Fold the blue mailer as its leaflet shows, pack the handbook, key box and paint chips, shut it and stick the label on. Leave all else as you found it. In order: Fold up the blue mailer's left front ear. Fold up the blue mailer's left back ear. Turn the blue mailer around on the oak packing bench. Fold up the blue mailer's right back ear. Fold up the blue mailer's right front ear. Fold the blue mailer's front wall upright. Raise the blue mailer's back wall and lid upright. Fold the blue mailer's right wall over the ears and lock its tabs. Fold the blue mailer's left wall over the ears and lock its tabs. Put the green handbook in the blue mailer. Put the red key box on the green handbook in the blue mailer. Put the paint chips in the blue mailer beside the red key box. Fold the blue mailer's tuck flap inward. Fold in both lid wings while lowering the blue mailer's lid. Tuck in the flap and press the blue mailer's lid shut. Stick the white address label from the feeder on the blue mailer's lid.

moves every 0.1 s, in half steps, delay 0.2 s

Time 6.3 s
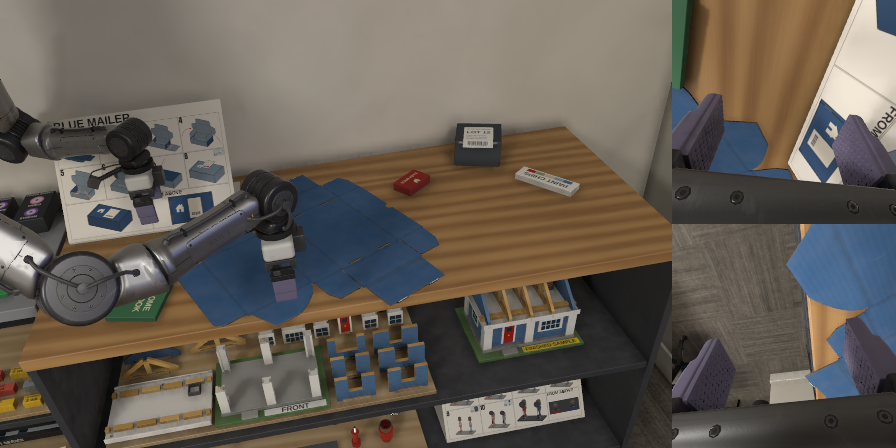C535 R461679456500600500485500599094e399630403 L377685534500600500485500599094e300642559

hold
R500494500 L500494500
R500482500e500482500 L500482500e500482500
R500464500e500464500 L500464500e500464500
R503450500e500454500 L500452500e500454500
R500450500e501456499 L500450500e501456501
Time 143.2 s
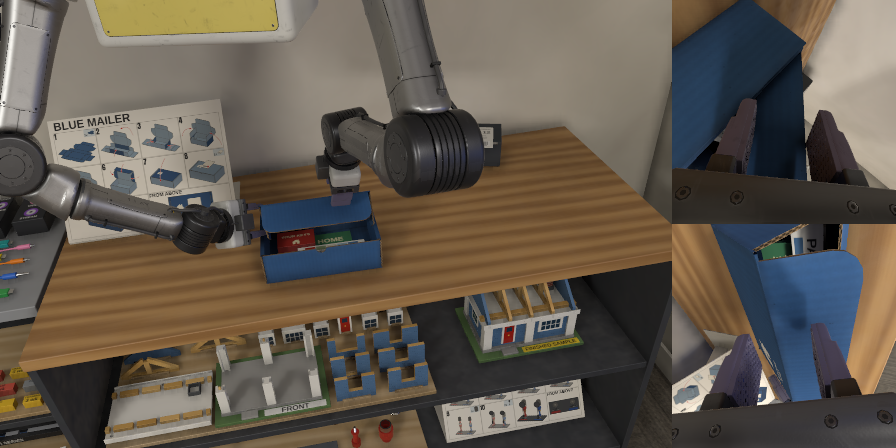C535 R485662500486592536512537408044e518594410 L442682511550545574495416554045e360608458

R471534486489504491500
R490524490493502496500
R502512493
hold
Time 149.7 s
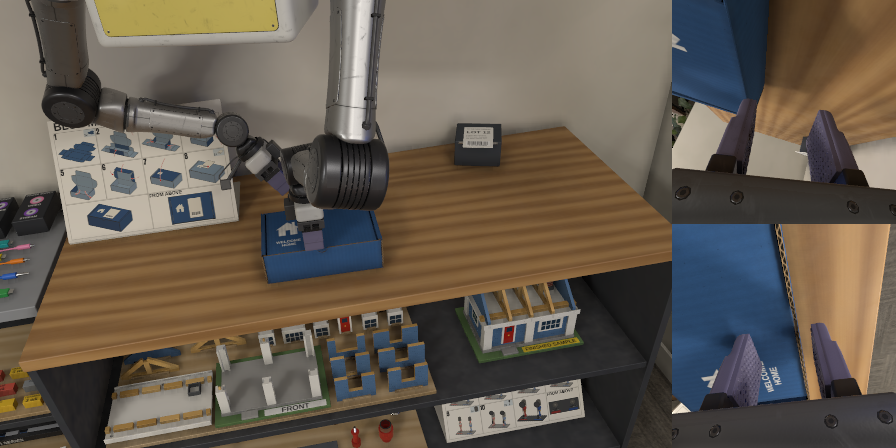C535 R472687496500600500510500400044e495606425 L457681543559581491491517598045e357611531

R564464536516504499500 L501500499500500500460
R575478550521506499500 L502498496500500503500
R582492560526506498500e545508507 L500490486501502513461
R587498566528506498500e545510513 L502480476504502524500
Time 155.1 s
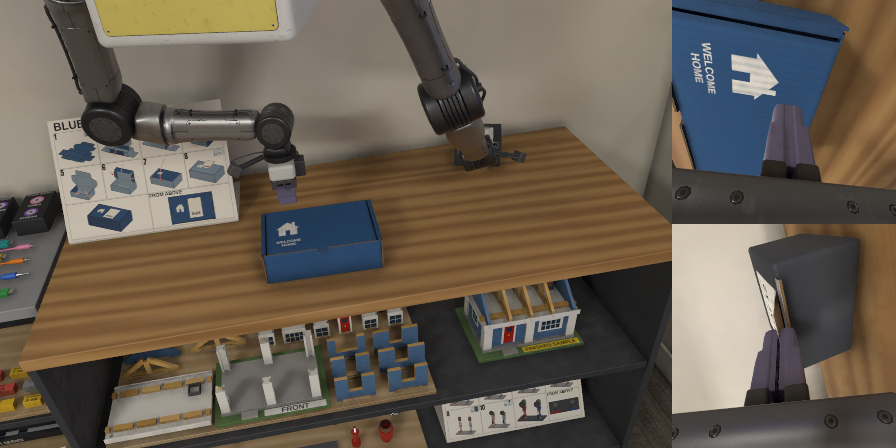C535 R577688590521534592492594467000e542615495 L459678521500600500491500600000e378619524

R479446446516498496500
R467452435518496496500e489506401
R453470424516494496500
R443486413511492498500
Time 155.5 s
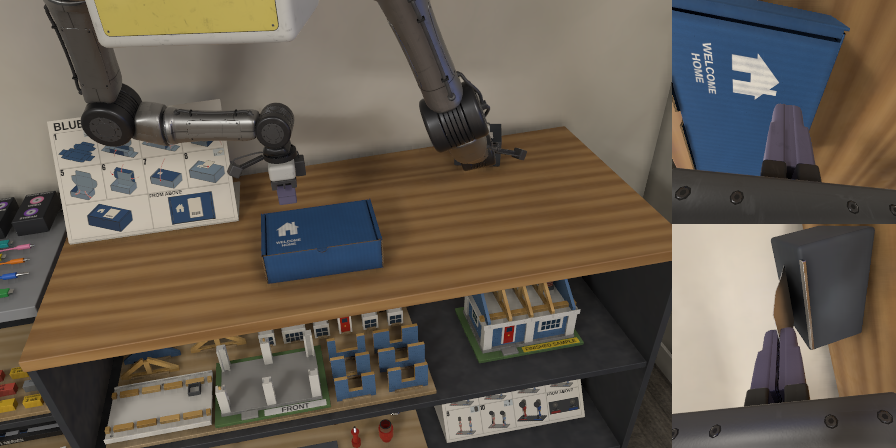C535 R574680583522527594494596474000e541617480 L459678521500600500491500600000e378619524

R436494409508490500500
R435496408506490500500
R436498406506490500500
R435500408506490500500
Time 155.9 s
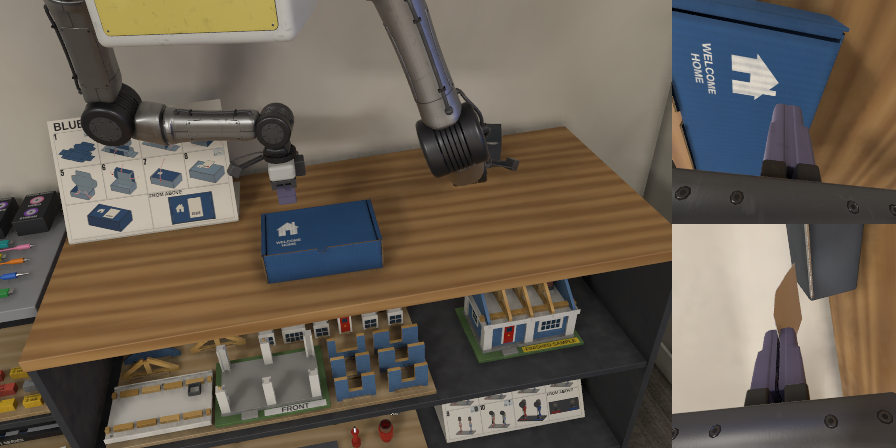C535 R563676566517519597496598482000e537617459 L458678521500600500491500600000e378619524

R435500408506490500500
R435498408504490499500
R438498408504490499500e484474433
R438500408506490500500e483472439
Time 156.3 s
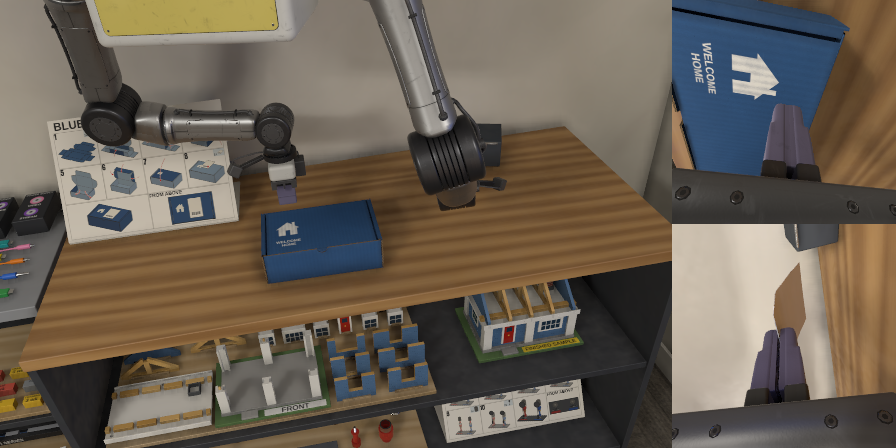C535 R550675546510515598498599485000e531613442 L459678521500600500491500600000e378619524

R436500409506490500500e480472444
R435498408506490500500e477472447
R436498409506490500500e479472451
R432500416504490499500e474476458
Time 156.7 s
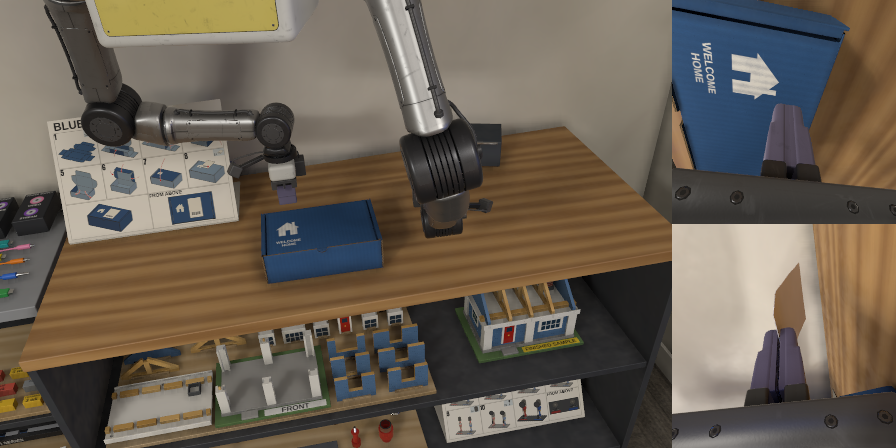C535 R536675526503512599499599488000e527607428 L459678521500600500491500600000e378619524

R424502431504492499500e470482468
R411504452504492499500
R400504470503494500500
R393504486503494500500
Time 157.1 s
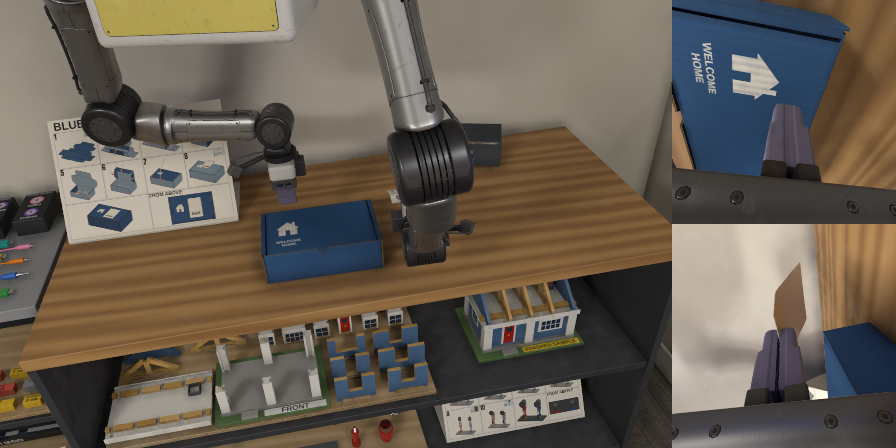C535 R522675508497509600500600491000e521602419 L459678521500600500491500600000e378619524

R388506493503494500500
R391506495503494500500
R395506494503496500500
R412506495501496501500
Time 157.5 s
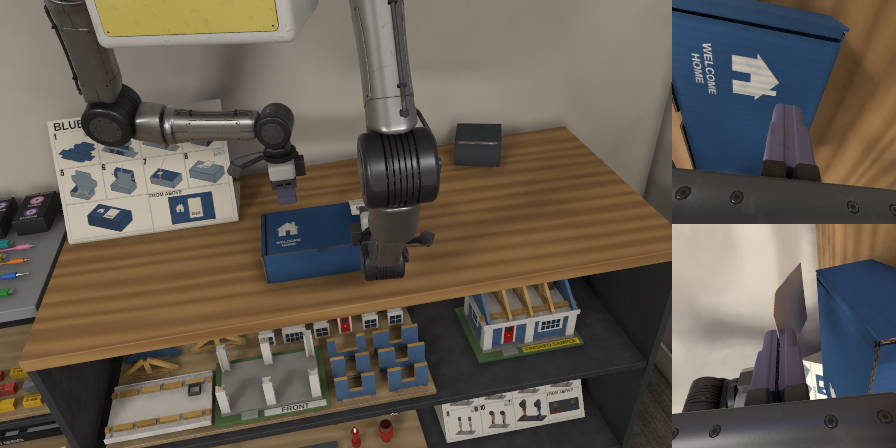C535 R497676503492507599501600493000e506602418 L459678521500600500491500600000e378619524

R436504497
R466502499500498500500
R486500500
hold
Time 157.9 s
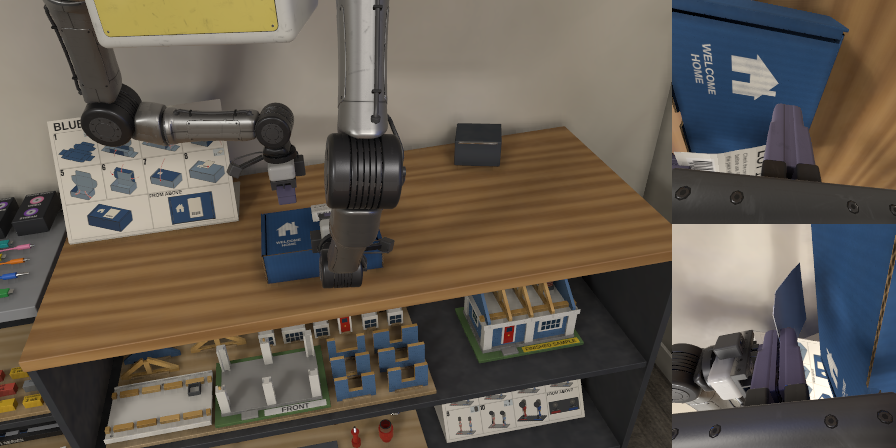C535 R480677502490506599500600494000e498603420 L458678521500600500491500600000e378619524

hold
hold
R500516500 L524502499500498500500
R500530503 L551504501
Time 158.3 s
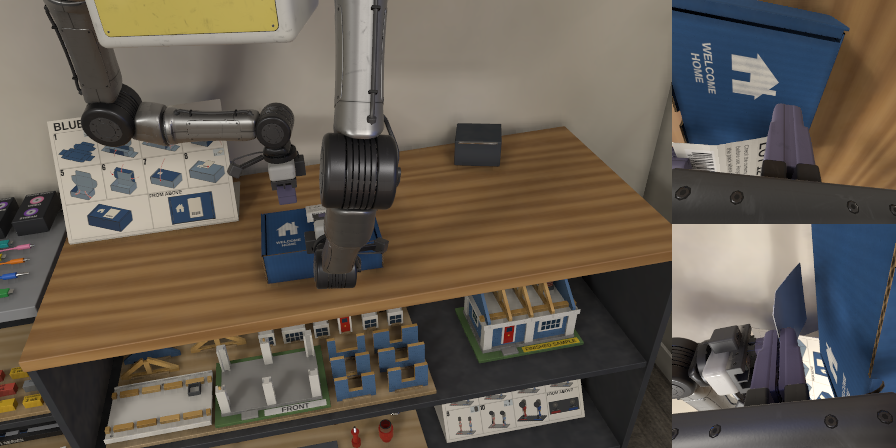C535 R479677502489505599500600495000e498603420 L459678521500600500491500600000e378619524

R503534506 L571508508500498500500
R500528506 L572516509
R499520501 L561526506
R500514500 L545534504
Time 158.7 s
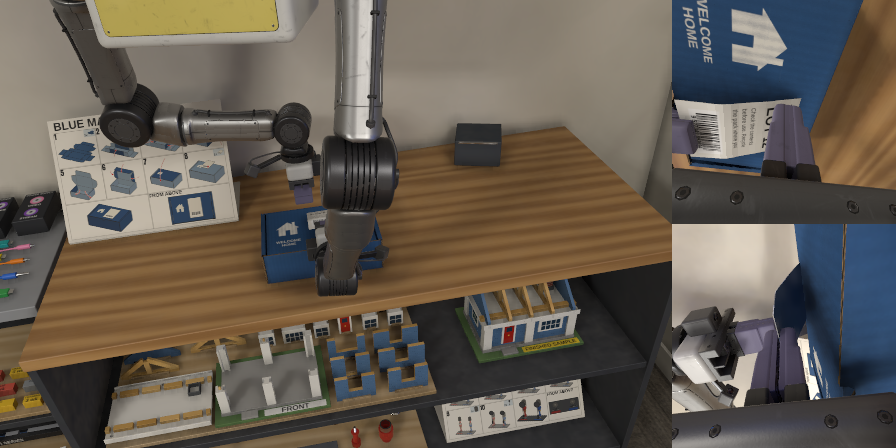C535 R480683503489505599500600495000e498606424 L469679522500600500489500599000e386620523

L523540503
L507538502
L499530499
L499520499
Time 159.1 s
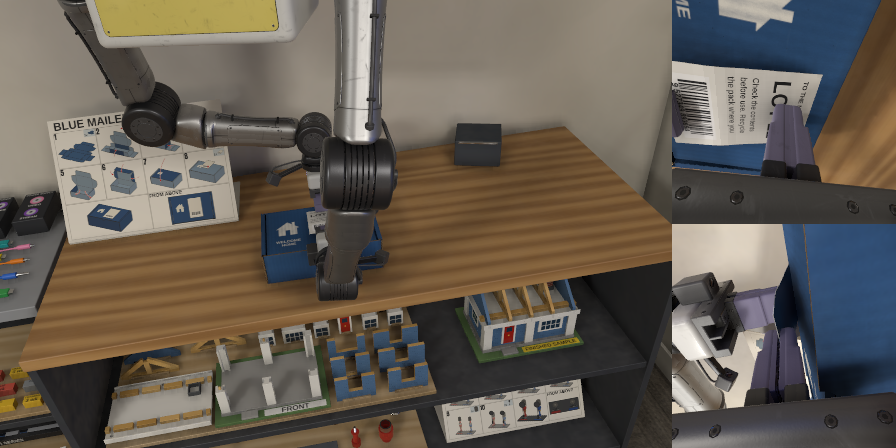C535 R479685503489505599500600495000e498608427 L477687523500600500489500599000e398620522

L500510500
hold
hold
R500500500500500500513
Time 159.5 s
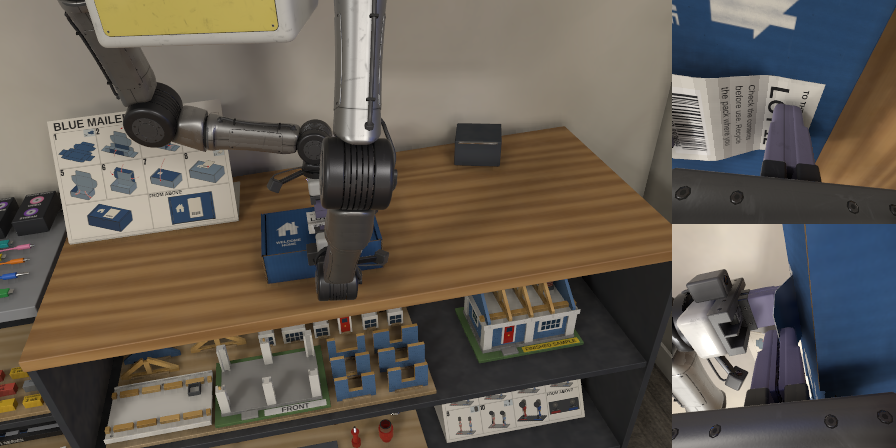C535 R479685503489505599500600495000e498608427 L477690523500600500490500599000e399621521

hold
hold
hold
hold
hold
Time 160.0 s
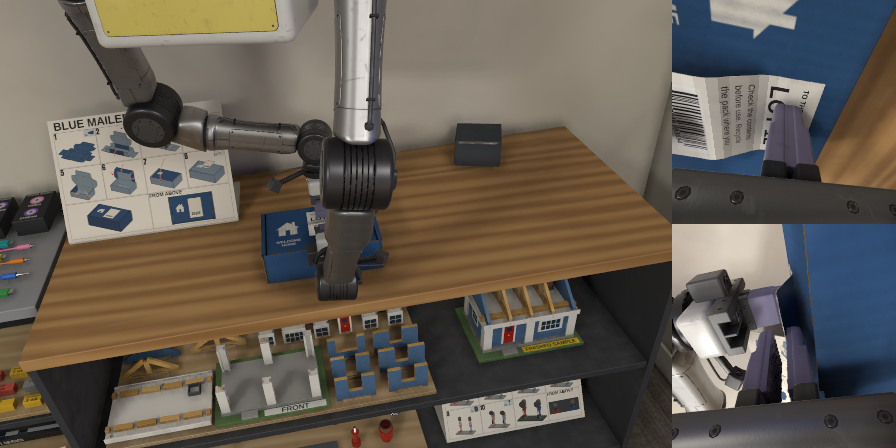C535 R479685503489505599500600495013e498608427 L477690523500600500490500599000e399621521

R503498489
R507496466
R516492452 L499502501
R524484441 L498494504
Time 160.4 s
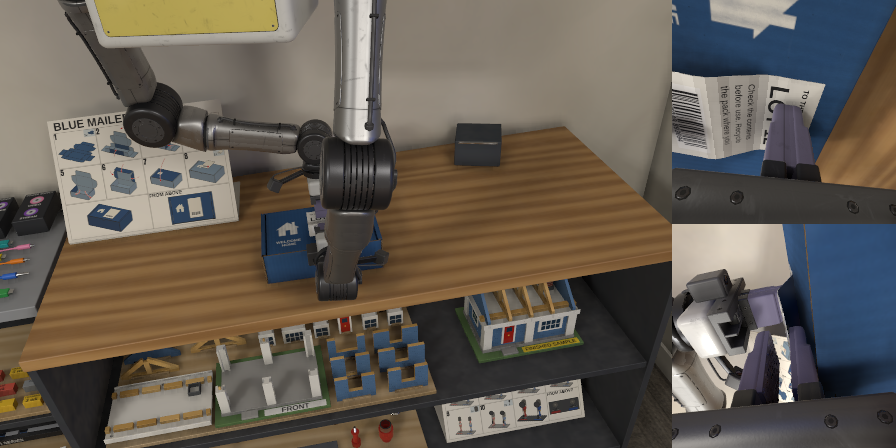C535 R479685503489505599500600495013e498608426 L477690523500600500490500599000e399621521

R531476454e529474464 L500486492
R536474469 L502480473
R535476478 L503488459
R523482484 L504502455
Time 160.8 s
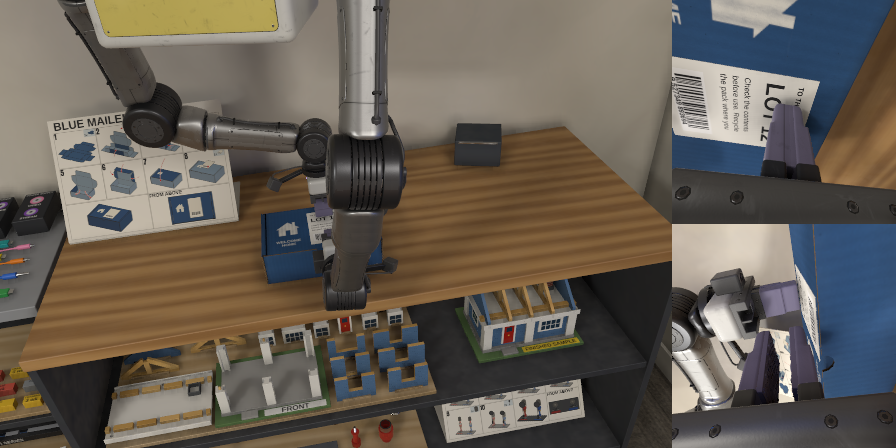C535 R485681492489506599500600494013e503602418 L477688521500600500489500599000e398621520

R514490492 L504514466
L502522484e510502496
R501498501 L499522499
hold
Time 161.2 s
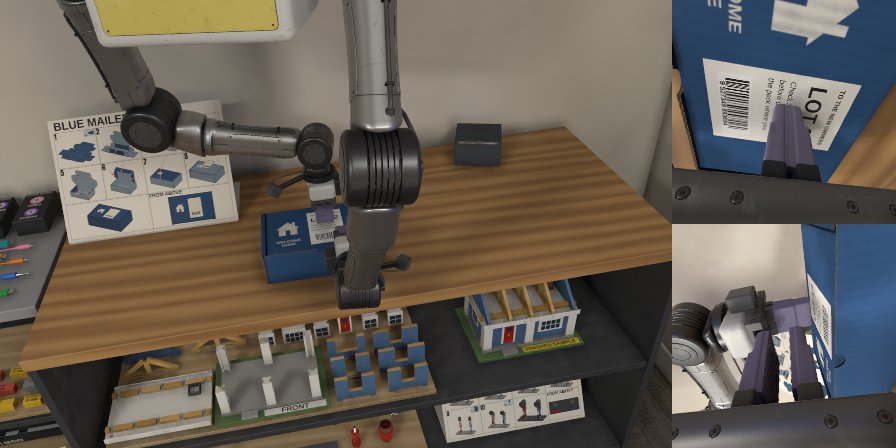C535 R490678489489506599501600494013e506599415 L478689513500600500489500599000e399621517

L500502500
L500492500
L502484490
L502484473
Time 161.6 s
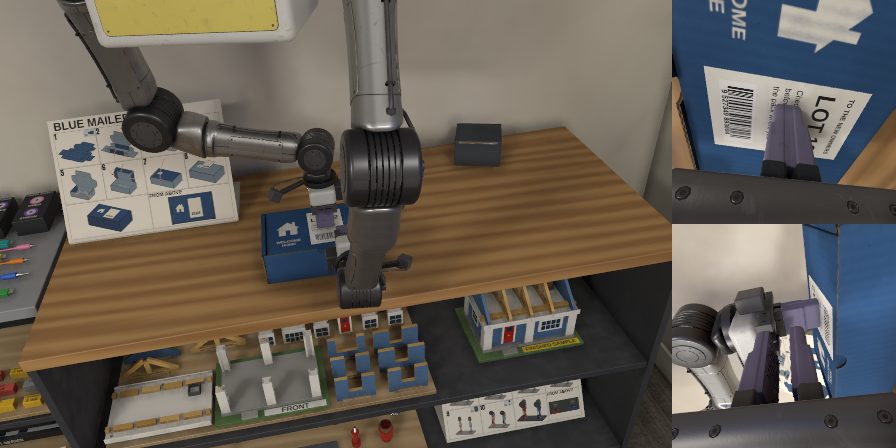C535 R490678489489506599500600495013e505599415 L478690513500600500490500599000e399621517

L505492459
L506504456
L504514469
L500522486
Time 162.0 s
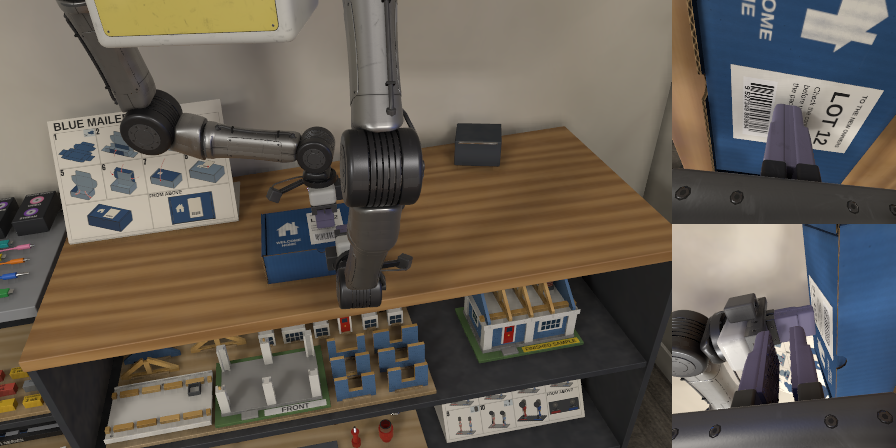C535 R490678489489505599500600495013e505599415 L479688508500600500489500599000e399622515

L499518496
hold
L500500500
L500484500
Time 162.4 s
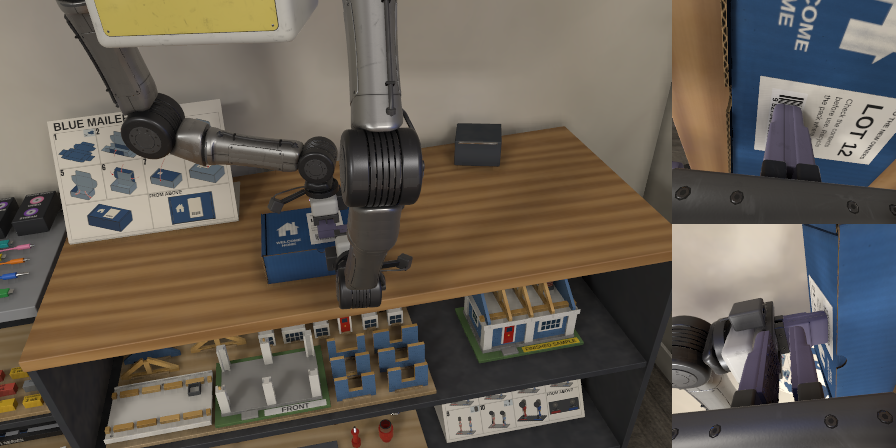C535 R490678489489506599500600495013e505599415 L479690504500600500490500599000e401622512

L500478500
L499486501
hold
hold
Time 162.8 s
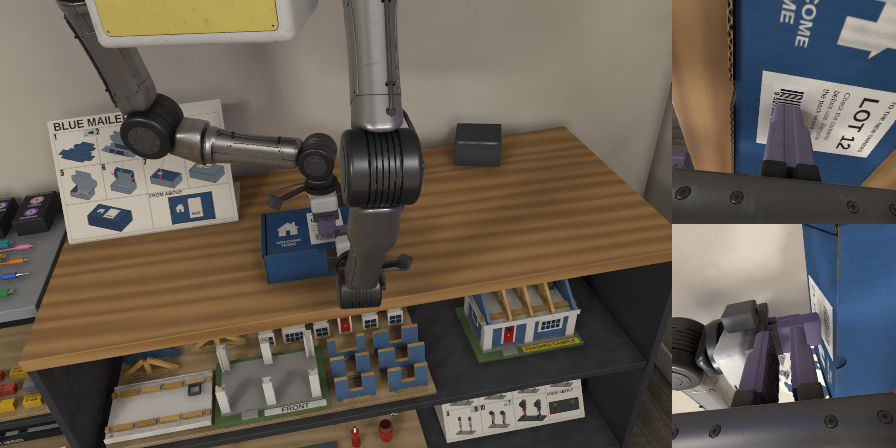C535 R490678489489505599500600495013e505599415 L479688504500600500490500599000e400622512

hold
R517496500500500500540 L485476495500500500540
R534490504500500500540 L465454489500500500540
R539488504500500500540 L445452480500500500540
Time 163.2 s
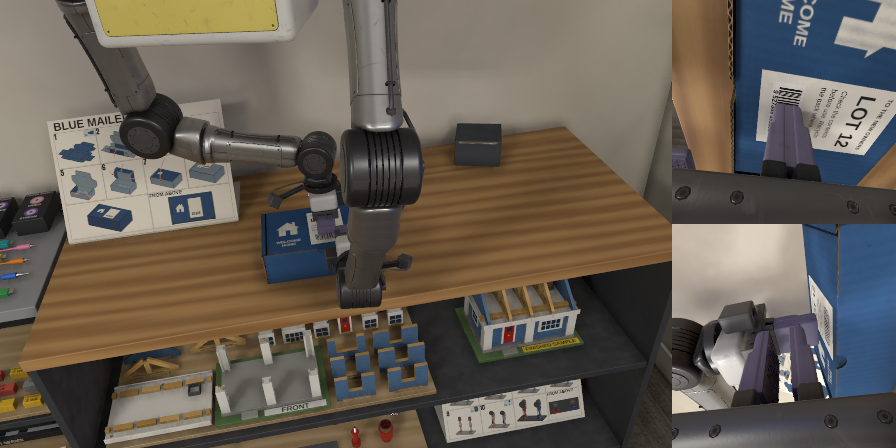C535 R490678489489505599500600495013e505599415 L479687504500600500489500599000e400622512

R537488504500500500540 L433460473500500500540
R532488502500500500540 L420470465499500501540e424498495
R532488502500500500532 L416476461499500501538
R528490504 L420480465
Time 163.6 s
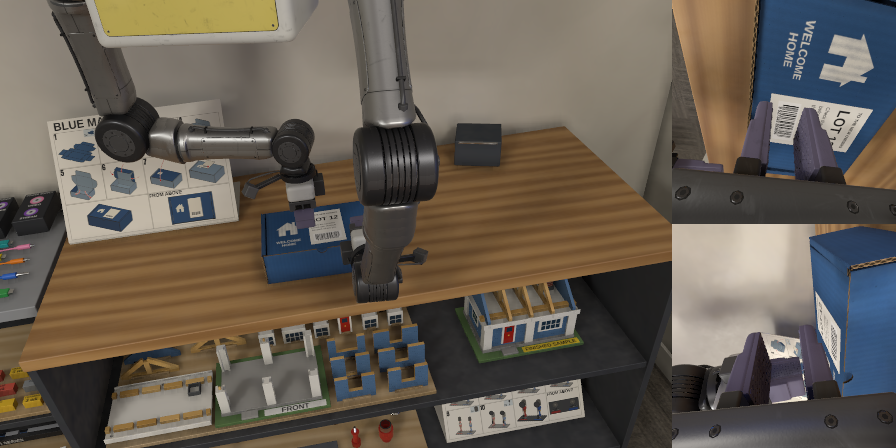C535 R498675490489506599500600494032e510598413 L467677500501600500489500599026e388623511

R523492503 L430482467
R517494500 L447488476
R511496500 L466492485
L485496492
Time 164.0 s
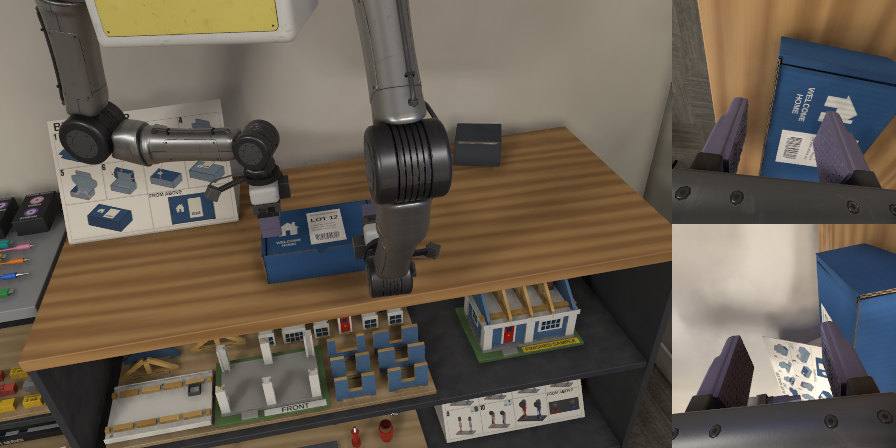C535 R504673491489506599500600494059e514596412 L450673492500600499489501599060e370621509

L494498497
R501500501
hold
hold
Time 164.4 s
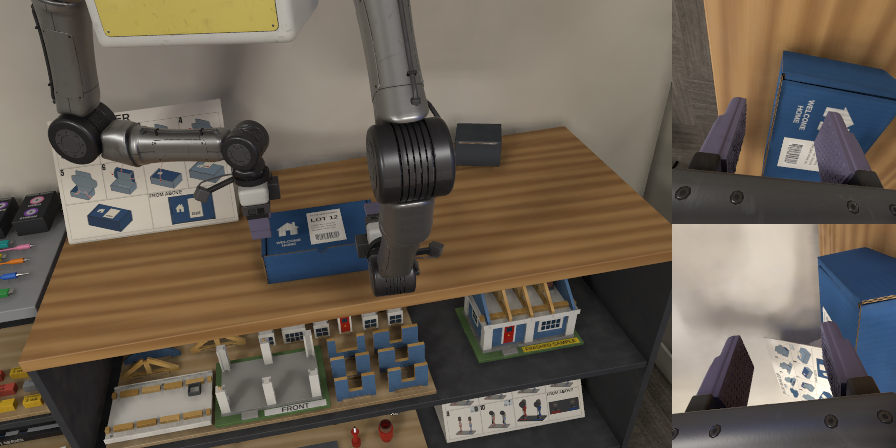C535 R504673491489506599500600494059e515596411 L448672491500600499489501599060e368620508

hold
hold
hold
hold
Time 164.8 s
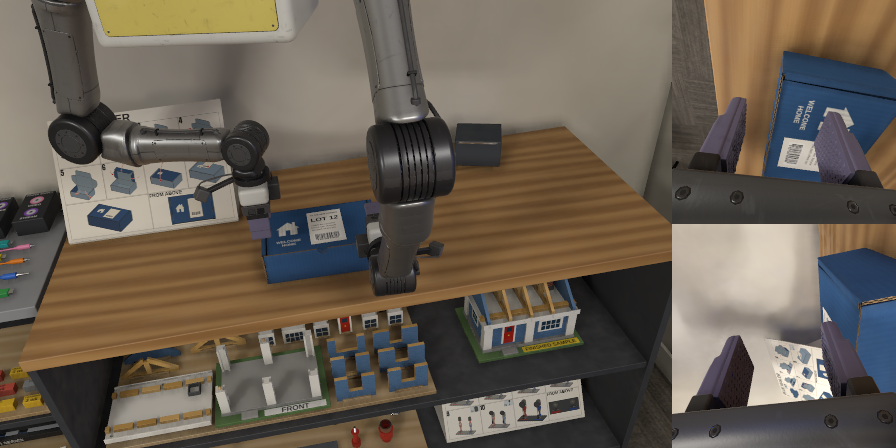C535 R505673491489506599500600494059e515596412 L448672491500600499489501599060e368620508

hold
hold
hold
hold
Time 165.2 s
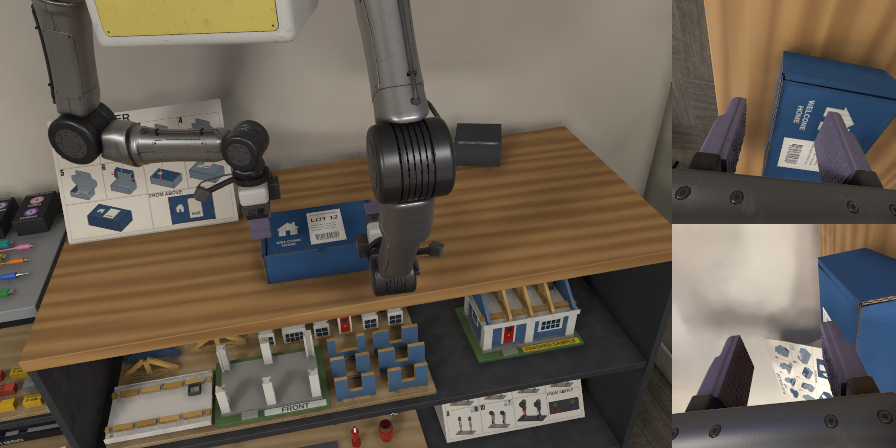C535 R505673491489506599500600494059e515596412 L448672491500600499489501599060e368620508

done
